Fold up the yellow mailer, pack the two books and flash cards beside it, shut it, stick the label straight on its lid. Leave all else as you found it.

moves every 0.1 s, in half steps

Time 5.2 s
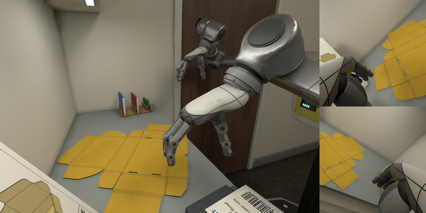C519 R539531447500600500400500492104t509490633i525612635m507613635r489613631e593515523 L520551324500600500600500508104t509510633i525388635m507387635r489387631e592537260

R502498499 L502498499
R502494499 L502494499
R502486499e497490499 L502486499e498488501
R504472500e497476499 L503474498e498476501
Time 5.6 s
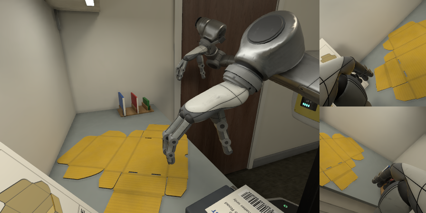C519 R539529447500600500400500492104t509490633i525612635m507613635r489613631e593514523 L520549324500600500600500508104t509510633i525388635m507387635r489387631e592536260

R504460500e496466498 L504460500e498466501
R504450500e495462496 L504450500e496460505
R502450499e495458496 L502450499e498456504
R502452499e496456498 L502454499e498456501
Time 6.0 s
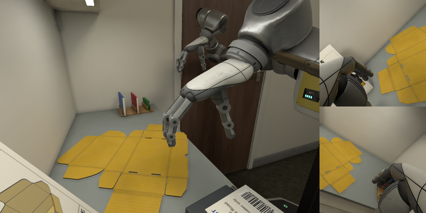C519 R539520447500600500400500491104t509490633i525612635m507613635r489613631e593506523 L520539324500600500600500509104t509510633i525388635m507387635r489387631e592527260

R502460499e496462498 L502460499e498462501
R502460499e496464498 L502460499e498464504
R502458499e496462498 L503458501e499460503
R503454501e496458498 L503452501e498456501
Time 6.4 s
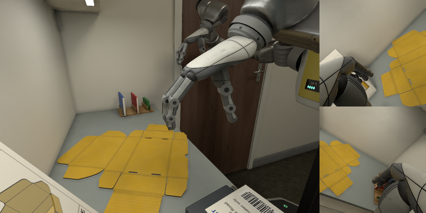C519 R539511447500600500400500492104t509490633i525612635m507613635r489613631e593497523 L520530324500600500600500509104t509510633i525388635m507387635r489387631e592519260

R504454500e496458498 L502454499e498458501
R503456498e496460498 L502456499e498460501
R502460499e496464498 L502462499e498464501
R502462499e496468498 L502464499e498466501
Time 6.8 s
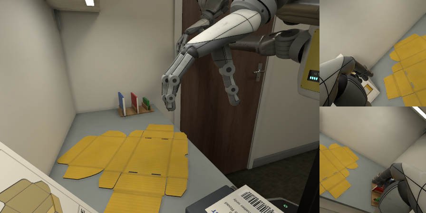C519 R539502447500600500400500492104t509490633i525612635m507613635r489613631e593488523 L520521324500600500600500509104t509510633i525388635m507387635r489387631e592510260

R502466499e497470499 L502466499e499468503
R502462499e497464499 L504460500e499464503
R503458501e497460499 L504456500e499460503
R504462500e500460500 L503462498e499462503
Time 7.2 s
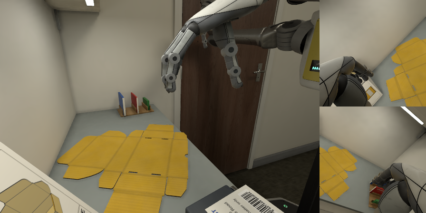C519 R539494447500600500400500492104t509490633i525612635m507613635r489613631e593479523 L520513324500600500600500509104t509510633i525388635m507387635r489387631e592501260

R503474498e500472500 L502474499e501472502
R502486499 Le500484500
L502496499
hold
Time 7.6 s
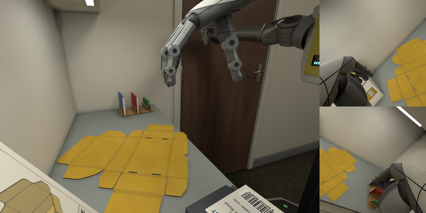C519 R539492447500600500400500492104t509490633i525612635m507613635r489613631e593476523 L520511324500600500600500508104t509510633i525388635m507387635r489387631e592497260

hold
L504496500
hold
Ri499500500m500496500
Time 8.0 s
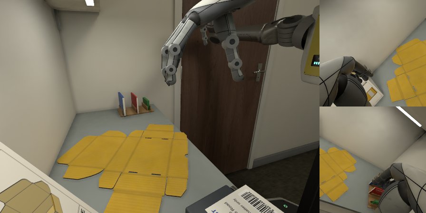C519 R539492447500600500400500492104t509490633i525612635m507613635r489613631e593476523 L520511324500600500600500509104t509510633i525388635m507387635r489387631e592497260

Ri497500500m499475496r499483501
Ri494500500m499446477r499454491
Ri493500499m500444458r500435460
Rm501467455r501453443
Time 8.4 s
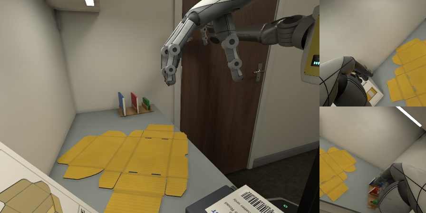C519 R539492447500600500400500492076t509490633i518612634m506552602r488551605e593476523 L520511324500600500600500509104t509510633i525388635m507387635r489387631e592497260

Rm501488473r502481454
hold
Rm500499494r500500494
Rr500500498
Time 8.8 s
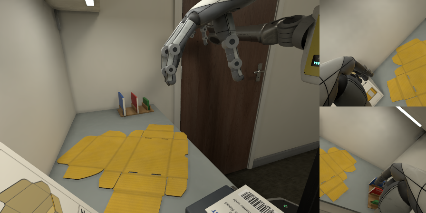C519 R539492447500600500400500492073t509490633i517612634m506547582r489543572e593476523 L520511324500600500600500509104t509510633i525388635m507387635r489387631e592497260

hold
hold
R503498498
R506502494498498501500
R508506490494498501500e509500506
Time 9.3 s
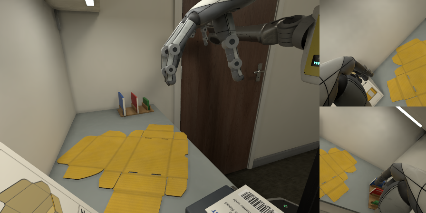C519 R539492446500600499400500491073t509490633i517612634m506547580r489543571e593476523 L520511324500600500600500509104t509510633i525388635m507387635r489387631e592497260

R511510487491496501500e512500509
R512512481487494501500e516502511
R516516476482492502500e523504514
R522520470478492499500e527502517
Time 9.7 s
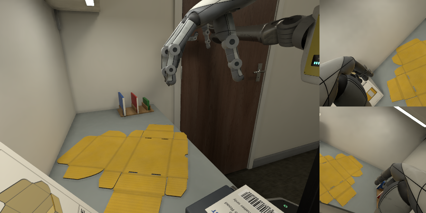C519 R541496441500599489401498486073t509490633i517612634m506547580r489543571e597475526 L520511324500600500600500508104t509510633i525388635m507387635r489387631e592497260

R529522463473492498500e533500520
R536520459468492498500e539498521
R544520457465492496500e544496522
R551516453460492492500e546494521
